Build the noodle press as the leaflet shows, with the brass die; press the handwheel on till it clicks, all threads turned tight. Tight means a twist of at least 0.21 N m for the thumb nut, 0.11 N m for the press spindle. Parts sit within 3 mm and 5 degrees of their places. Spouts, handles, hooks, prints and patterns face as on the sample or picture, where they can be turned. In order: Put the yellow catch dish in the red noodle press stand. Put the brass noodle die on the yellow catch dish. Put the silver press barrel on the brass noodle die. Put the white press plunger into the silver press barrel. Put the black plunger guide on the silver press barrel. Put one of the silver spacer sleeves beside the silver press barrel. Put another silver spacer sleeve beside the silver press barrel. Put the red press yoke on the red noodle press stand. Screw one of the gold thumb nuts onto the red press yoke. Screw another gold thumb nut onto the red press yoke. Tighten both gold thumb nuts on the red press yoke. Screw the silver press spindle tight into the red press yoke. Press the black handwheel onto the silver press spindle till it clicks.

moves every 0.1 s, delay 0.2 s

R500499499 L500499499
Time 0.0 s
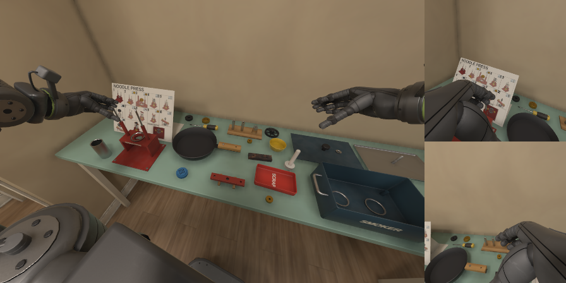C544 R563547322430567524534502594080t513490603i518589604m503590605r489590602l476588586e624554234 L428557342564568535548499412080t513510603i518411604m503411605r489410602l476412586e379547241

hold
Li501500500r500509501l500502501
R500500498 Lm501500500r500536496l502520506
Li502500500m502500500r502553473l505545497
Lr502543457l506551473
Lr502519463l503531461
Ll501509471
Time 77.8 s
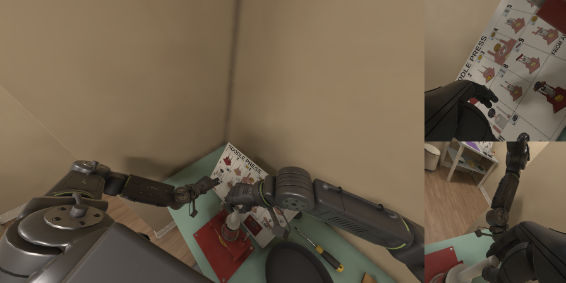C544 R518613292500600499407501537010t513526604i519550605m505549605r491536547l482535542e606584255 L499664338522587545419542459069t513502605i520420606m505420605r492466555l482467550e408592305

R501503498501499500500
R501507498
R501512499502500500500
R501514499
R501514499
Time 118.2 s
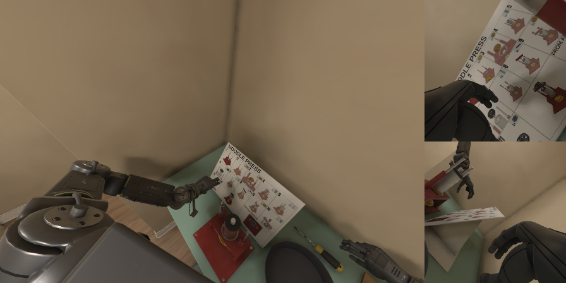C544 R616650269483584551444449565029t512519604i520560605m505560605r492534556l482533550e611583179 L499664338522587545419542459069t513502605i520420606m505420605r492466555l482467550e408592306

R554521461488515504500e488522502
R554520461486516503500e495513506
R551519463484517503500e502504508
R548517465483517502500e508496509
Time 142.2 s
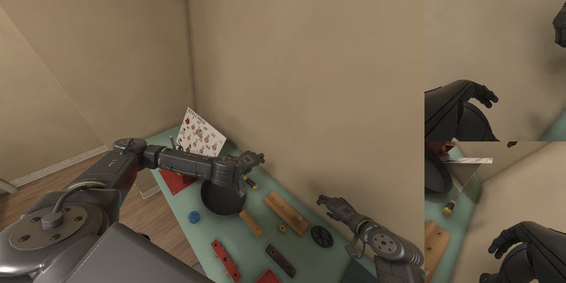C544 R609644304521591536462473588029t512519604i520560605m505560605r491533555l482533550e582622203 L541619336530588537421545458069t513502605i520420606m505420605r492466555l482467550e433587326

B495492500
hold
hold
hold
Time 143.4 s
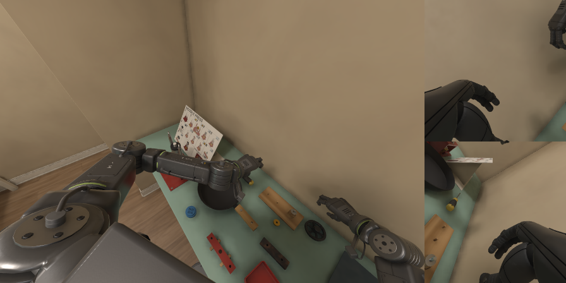C544 R610644304521591536462474589029t512519604i520560605m505560605r491533555l482533550e584622201 L539622332532588535422545457051t513493605i520428606m505429605r492466555l482467550e433589323

L477547458489502493500t500498500
L477549457488502494500t501489499i499506500m500506499r499500499l500500499
L476549458488503495500t500498500i500503500m500501500r499500500l500501500
L476549458488503497500t500494499i500504499m500504499
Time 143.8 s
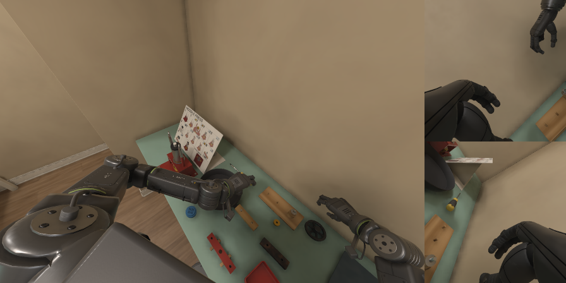C544 R610644304521591536462474588029t512519604i520560605m505560605r491533555l482533550e584622201 L533637319539589524424546454046t513490605i520430606m505432605r492466555l482467550e426597315

L475548457489502500500t499504500i500500499m500498500r500500501e482515473
L475547456490501502500i500499500e486514476
L474546456491500506500
L473545455492500510500t500502500
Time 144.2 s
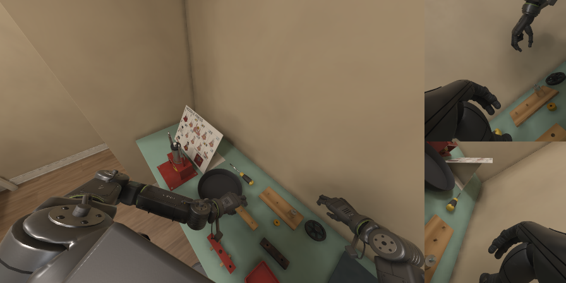C544 R610644304521591536462474589029t512519604i520560605m505560605r491533555l482533550e584622201 L526653305542590512424542450039t513486604i520434605m505434605r491466555l482468550e419603305

L473542455493498514500
L474539455494497518500
L476534458495496520500e509515487
L479530463496495522500e514515490
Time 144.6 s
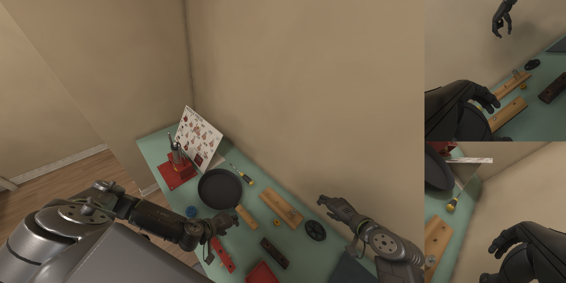C544 R610644304521591536462474589029t512519604i520560605m505560605r491533555l482533550e584622201 L517667291532595504421529446043t512488604i520433605m505433605r491466556l482468550e416607298

L484526471497495521500
L489523480498495519500
L493521488499496514500
L497518493499498508500
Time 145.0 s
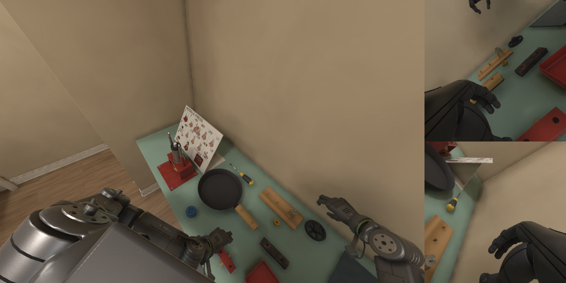C544 R610644304521591536462474589029t512519604i520560605m505560605r491533555l482533550e584622201 L510677280509600501420508441043t512488604i520433605m505433605r491466556l482468550e419613294

L498513497
hold
hold
hold
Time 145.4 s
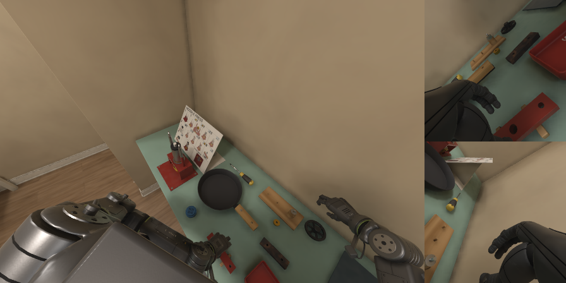C544 R610644304521591536462474589029t512519604i520560605m505560605r491533555l482533550e584622201 L508683277500600500421500439043t512488604i520433605m505433605r491466556l482468550e423616292

hold
L500503500
L500508500
L500515500
L500519501500499499500
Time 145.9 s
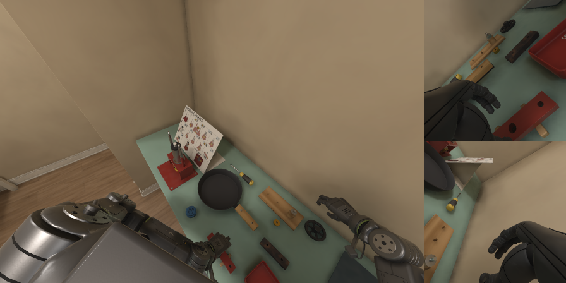C544 R610644304521591536462474589029t512519604i520560605m505560605r491533555l482533550e584622201 L508684277500600500421500439043t512488604i520433605m505433605r491466556l482468550e424616292

L500521500
L499521500e506504497
L499518499
L499514499
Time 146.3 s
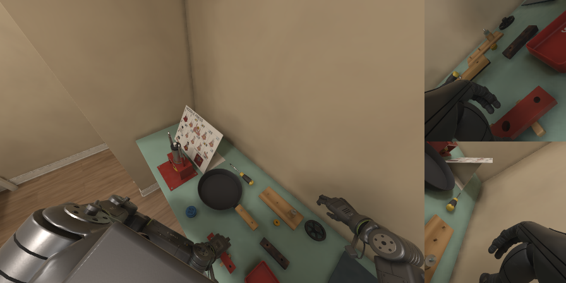C544 R610644304521591536462474589029t512519604i520560605m505560605r491533555l482533550e584622201 L509690278500600500422500438043t512488604i520433605m505433605r491466556l482468550e425617290

L499509500
hold
hold
hold
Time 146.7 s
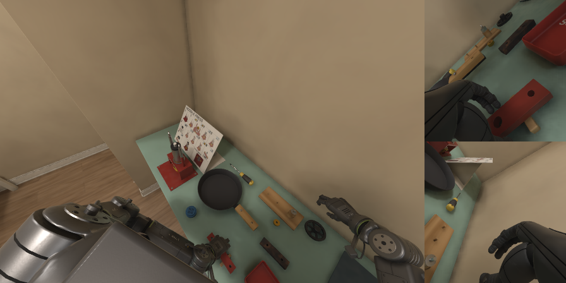C544 R610644304521591536462474589029t512519604i520560605m505560605r491533555l482533550e584622201 L509695278500600500422500438043t512488604i520433605m505433605r491466556l482468550e426619289

hold
Lt500495500i500505500m500504500
hold
Lt500495500i500505500m500504500
Lt500496500i500505500m500504500
Lt500496500i500505500m500504500
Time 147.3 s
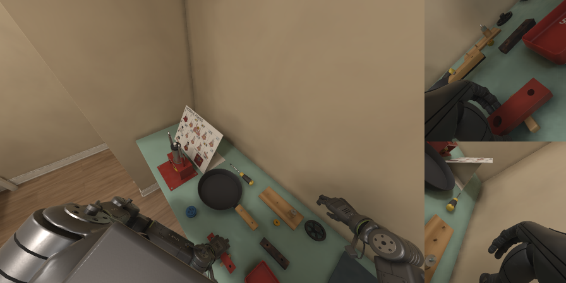C544 R610644304521591536462474589029t512519604i520560605m505560605r491533555l482533550e584622201 L509695278500600500422500438037t512485604i520436605m505435605r491466556l482468550e426619289

Lt500496500i500505500m500504500
Lt500501500i500501500m500504500
Lt500499500i500502500m501500500
Lt501490498i499506499m500503499r500500499l501499499
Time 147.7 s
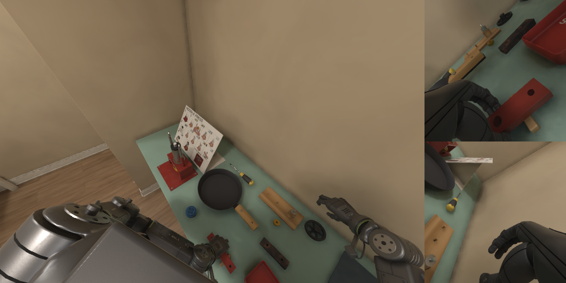C544 R610644304521591536462474589029t512519604i520560605m505560605r491533555l482533550e584622201 L509695278500600500422500438030t512483605i520440606m505440605r491466556l482468550e426619289

Lt502481495i499510497m500506497r500500497l501499498
Lt502476493i499512497m499510497
Lt502478493l500500498
Lt502478493i498513496r500500498l500500498
Lm500510497r500500498
Lr500500498l501499498
hold
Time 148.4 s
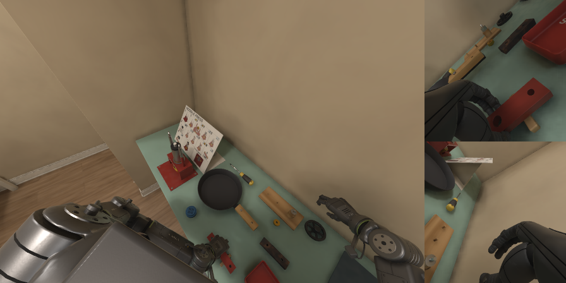C544 R610644304521591536462474589029t512519604i520560605m505560605r491533555l482533550e584622201 L509695278500600500422500438027t512481604i520442605m505441605r492466552l482467547e426619289

Li499512497r500500498l500500498
hold
L500498499
L500493499r500499498l500499499
L499485500
L498471505500502500500
L496460512500503500500
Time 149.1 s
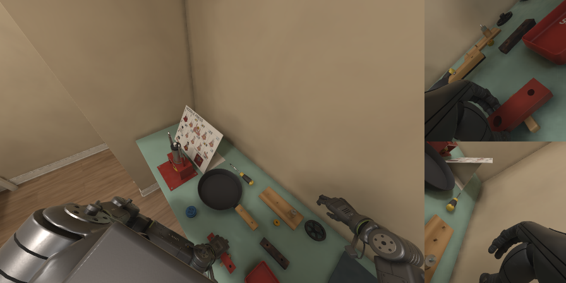C544 R610644304521591536462474589029t512519604i520560605m505560605r491533555l482533550e584622201 L509695278500600500422500438027t512481604i520441605m505441605r492466549l482466544e426619289

L493451525500504500500e482475527
L488448537500504500500e478466533
L485447546500504500500e476459534
L483449550500504500500e474455531
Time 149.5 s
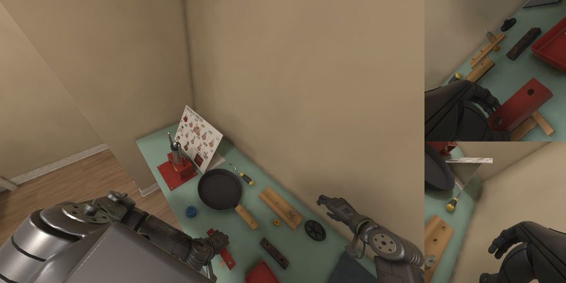C544 R610644304521591536462474588029t512519604i520560605m505560605r491533555l482533550e584622201 L508684282500600500420500440027t513480604i520441606m505441605r492465548l482465543e422614294

L482451551500504500500e473452527
L480452552501504500500e473450523
L479452552e473448518
L478453552501503499500
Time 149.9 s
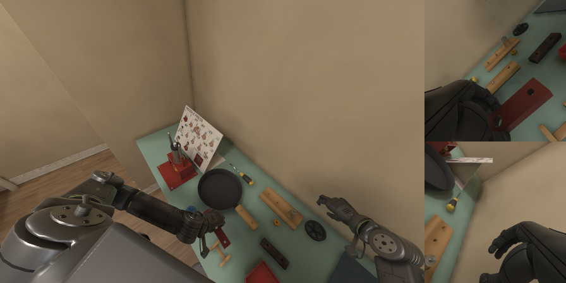C544 R610644304521591536462474589029t512519604i520560605m505560605r491533555l482533550e584622201 L503668297500600499417500444027t512480604i520441606m505441605r492465548l482465543e414600304

L477454552500503499500
L476454552
L475454551500502500500
L474454551
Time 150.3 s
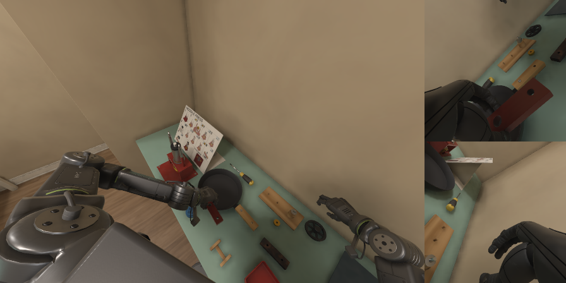C544 R610644304521591536462474589029t512519604i520560605m505560605r491533555l482533550e584622201 L496653314500600500415500447027t512480604i520441606m505441605r492465548l482465543e405584309

L473454551
L471455551500501500500
L469456550
L468457549
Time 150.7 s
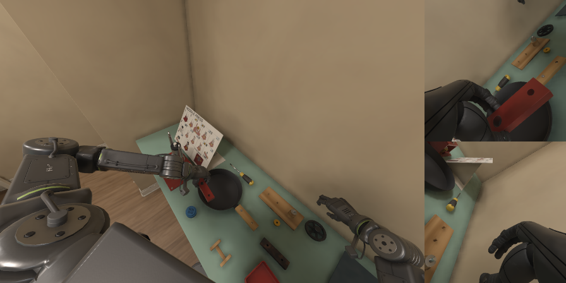C544 R610644304521591536462474589029t512519604i520560605m505560605r491533555l482533550e584622200 L488639331500600500414500449027t512480604i520441606m505441605r492465548l482465543e398570307

L467458549501499499500
L465460550
L463463550500498500500
L462466551500498500500
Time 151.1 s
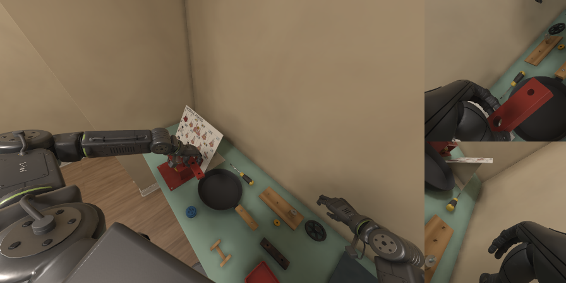C544 R610644304521591536462474589029t512519604i520560605m505560605r491533555l482533550e584622200 L478626348500600500414500449027t512480604i520441606m505441605r492465548l482465543e393562304

L460471552500497500500
L459477553501496500500
L458485554501495500500
L459495554501495500500
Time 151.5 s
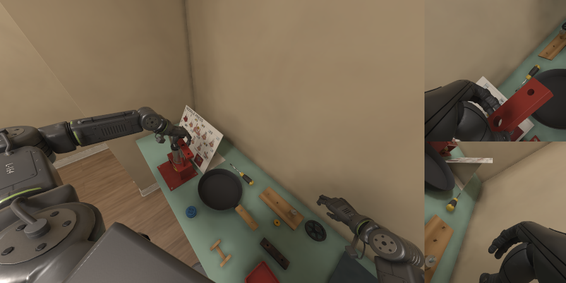C544 R610644304521591536462474589029t512519604i520560605m505560605r491533555l482533550e584622200 L465615365500600499415500447027t512480604i520441606m505441605r492465548l482465543e393559303

L464509550501494500500e518507521
L471522542500494500500e519508520
L482526527
L491523514501497501500
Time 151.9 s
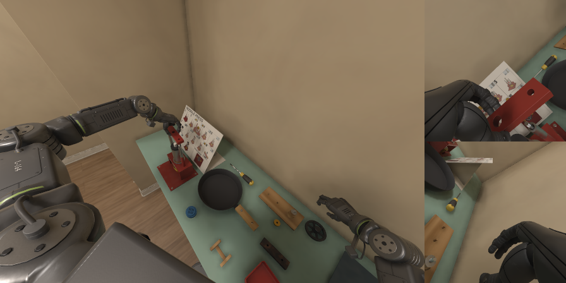C544 R610644304521591536462474589029t512519604i520560605m505560605r491533555l482533550e584622200 L452613383501600499418501442027t512480604i520441606m505441605r492465548l482465543e396560307

L497515503
L500507499
hold
hold
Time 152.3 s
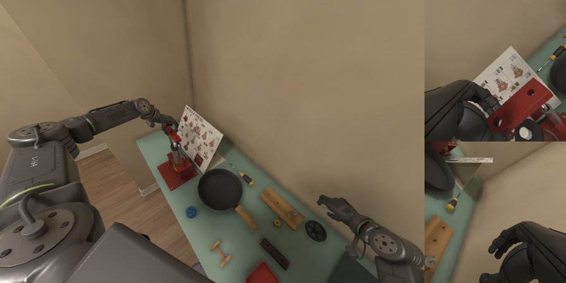C544 R610644303521591536462474589029t512519604i520560605m505560605r491533555l482533550e584622200 L447621390501600499421501439027t512480604i520441606m505441605r492465548l482465543e400562310

L501498498
Lt503479494m499511496r500499499l500499499
hold
hold
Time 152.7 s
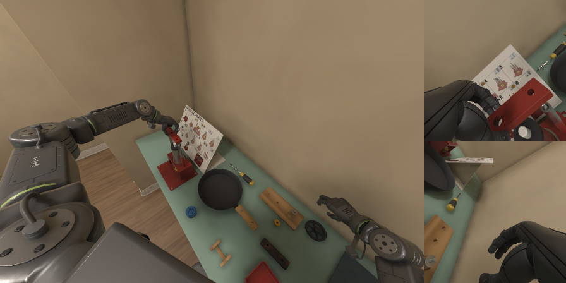C544 R610644304521591536462474589029t512519604i520560605m505560605r491533555l482533550e584622200 L447622391501600500421501439027t512480604i520441606m505441605r492465548l482465543e400563311

L501496496
hold
hold
hold
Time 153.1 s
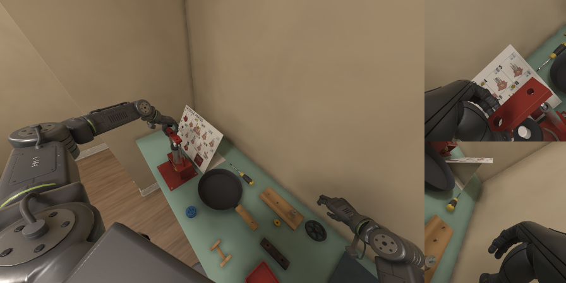C544 R610644304521591536462474589029t512519604i520560605m505560605r491533555l482533550e585622200 L447622390501600500421500439027t513481604i520442606m505442605r492464547l482464542e400563311

hold
L502501499500501500500
L503505499501501501500
L503509500501502501500
L503511500
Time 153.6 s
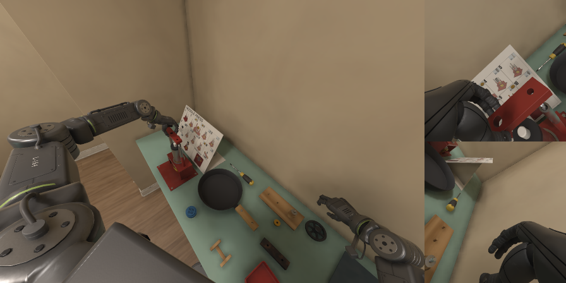C544 R610644304521591536462474589029t512519604i520560605m505560605r491533555l482533550e585622200 L448622390501600500421500439027t513481604i520442606m505442605r492464547l482464542e400563311

L502511499
L501510499t501478494
L501507498
L501505498
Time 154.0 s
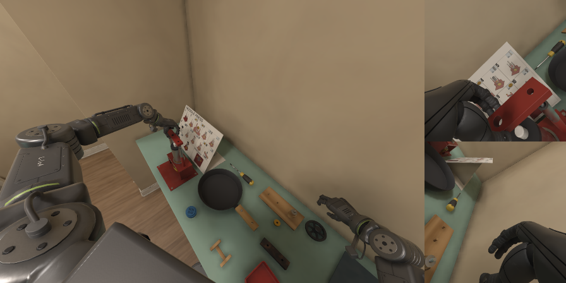C544 R610644304521591536462474589029t512519604i520560605m505560605r491533555l482533550e584622200 L448627391500600501420500440027t513481604i520442606m505442605r492464547l482464542e401564312

hold
hold
hold
hold
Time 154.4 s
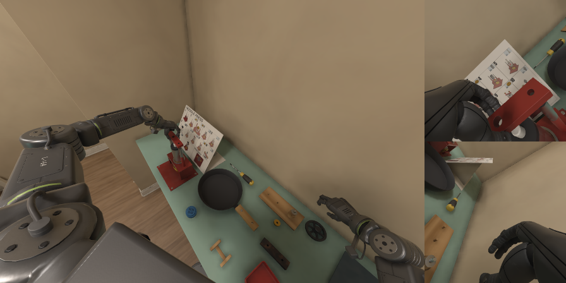C544 R610644304521591536462474589029t512519604i520560605m505560605r491533555l482533550e585622200 L448629391500600501420500441027t513481605i520442605m505442605r492464547l482464542e402565312

L500502498
L500506498
L501510498
L501510498
L501506498
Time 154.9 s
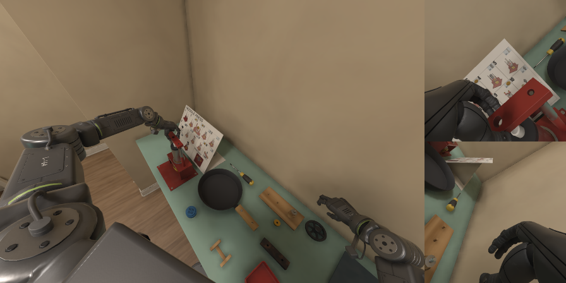C544 R610644304521591536462474589029t512519604i520560605m505560605r491533555l482533550e584622200 L448630391500600501420500441027t513481605i520442605m505442605r492464547l482464542e402566312

hold
hold
hold
hold
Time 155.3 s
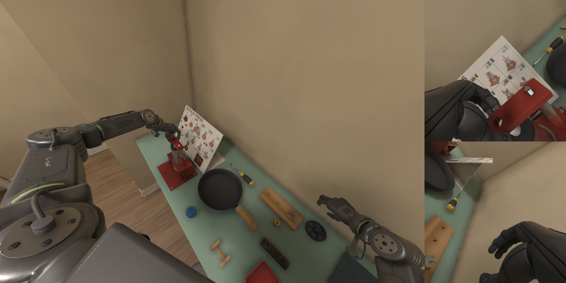C544 R610644304521591536462474589029t512519604i520560605m505560605r491533555l482533550e584622200 L448634391500600501420500441027t513481605i520442605m505442605r492464547l482464542e403567312

Rt500494500i500506500m500506500 L501499498t500488497i499506498m500505498
Lt500499500i500501500m500501500
Lt500501500i500499500m500499500
Lt500501500i500498500m500498500
Lt500501500i500498500m500498500
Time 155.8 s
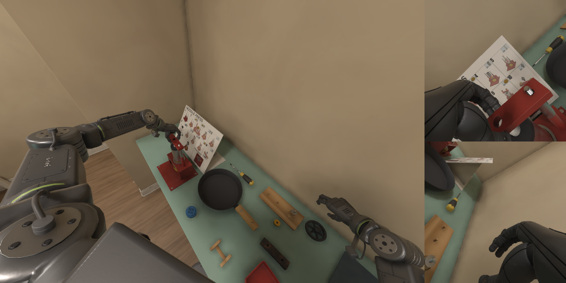C544 R610644304521591536462474589037t512515604i520564605m505565605r491533555l482533550e584622200 L448634391500600501420500440028t512482605i520441605m505441605r492464547l482464542e403567313

Lt500502500i500497500m500497500
L500499499t501507500i500493500m500493500r500500502l500501503
Lt500506500m500495500r500501503l500501502
Lt500503500r500502504l501502505
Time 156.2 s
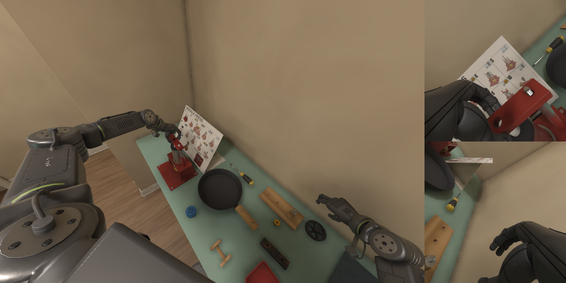C544 R610644304521591536462474589040t512513604i520566605m505566605r491533555l482533550e584622200 L448634391500600501420500441034t512485605i520438606m505438605r492464547l482464542e403567313

Li500499500m500499500r500501505l500501502
Ll501502503
Lr500500503l501501502
R498501499500499500500 L500495498l501501502
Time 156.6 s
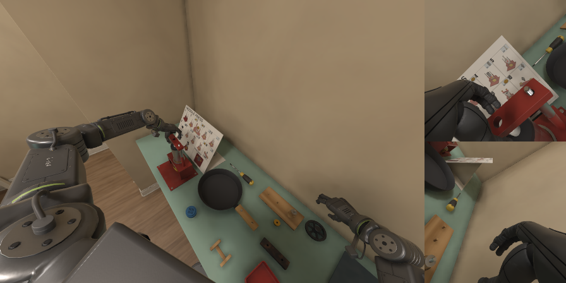C544 R610644304521591536462474589040t512513604i520566605m505566605r491533555l482533550e584622200 L448634391500600501420500441043t512489605i520433606m505433605r492466552l482467547e403567313

R494505499499498500500 L500488498r500500502
R486511499497494501500 L502477499502500500500l500500501
R477519500494489501500 L504465499504500500500
R471526501492485501500 L513459499509501500500
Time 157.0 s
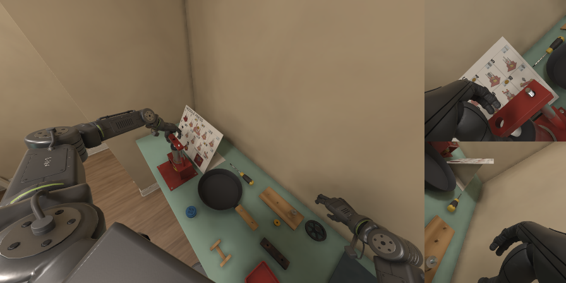C544 R609645304521591536460474588040t512513604i520566605m505566605r491533555l482533550e584622200 L448632391500600501420500440043t512489605i520433606m505433605r492466555l483468549e402567313

R467531502490482502500 L527461500515501500500
R466534503489481502500 L542471502520503499500
R467536504488480502500 L554482503523505497500
R469537505488480502500 L560493504522507494500e512504511
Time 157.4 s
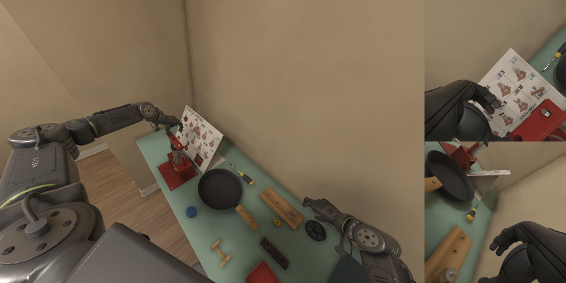C544 R599653305514594530447481583040t512513604i520566605m505566605r491533555l482533550e586622203 L453620392500599512419507441043t512489605i520433606m505433605r492466556l482468549e400563311

R471537504487481502500 L562501505520508492500
R473537504487481503500 L555505504516507492500
R476538503486482503500 L542506502511505494500
R480538503486483503500 L527504500
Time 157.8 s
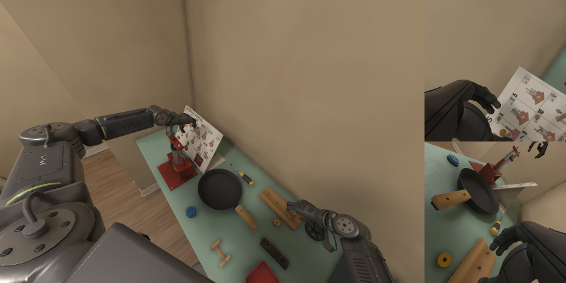C544 R589666306506598519430491571040t512513604i520566605m505566605r491533555l482533550e587622210 L472618395507594535416524451043t512489605i520433606m505433605r492466556l482468549e402564313

R485540502487484503500 L514501499503502498500
R490536501490487502500
R494529499e499496525
R498519499e501496514
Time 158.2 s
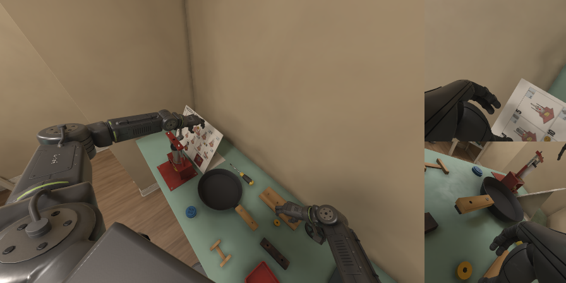C544 R582679307500600504418498557040t512513604i520566605m505566605r491533555l482533550e586621222 L481619395512590541416531456043t512489605i520433606m505433605r492466556l482468549e406567316

R500510498 L501499498
hold
hold
hold
